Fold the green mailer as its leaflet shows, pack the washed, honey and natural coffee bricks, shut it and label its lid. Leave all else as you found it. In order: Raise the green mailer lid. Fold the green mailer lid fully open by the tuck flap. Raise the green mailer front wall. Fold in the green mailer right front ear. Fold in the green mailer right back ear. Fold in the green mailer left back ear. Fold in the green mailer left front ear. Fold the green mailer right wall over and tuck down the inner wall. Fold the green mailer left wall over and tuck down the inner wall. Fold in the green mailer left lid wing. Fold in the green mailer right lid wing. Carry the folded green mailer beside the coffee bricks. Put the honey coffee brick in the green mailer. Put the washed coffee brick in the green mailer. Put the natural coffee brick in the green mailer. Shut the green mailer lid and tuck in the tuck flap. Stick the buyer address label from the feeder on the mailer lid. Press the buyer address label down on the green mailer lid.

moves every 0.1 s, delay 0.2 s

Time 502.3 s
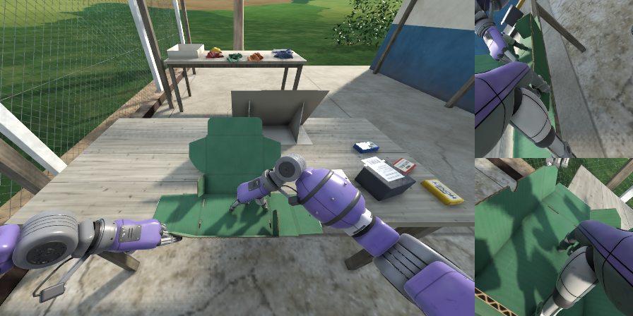C543 R510625315499600500400499499073t515485622i515603624m506544574r490540566e582587264 L445619288498596526402503482072t515512623i515394624m506457574r490459566e375538229 E500543

Rt500510503 L519490520488509495500
L524494518487509500500i498496499
Ri502488503 L528500514487508505500
Rt500510503 L530506510490505507500i498496498
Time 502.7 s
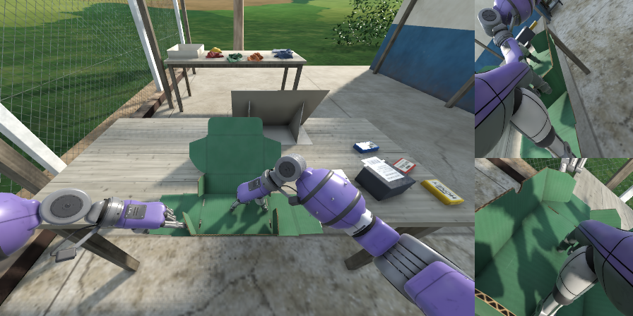C543 R510625315499600500400499499072t515486622i514603624m506544574r490540566e582587264 L450615296514598517401515492071t515512623i516397625m506457575r490459566e377540239 E500543

Rt500511503 L531510504492503508500i499496498
Ri502488503 L527514495495502507500i500495498
L523515488496501506500
L515511489498500504500i501494498
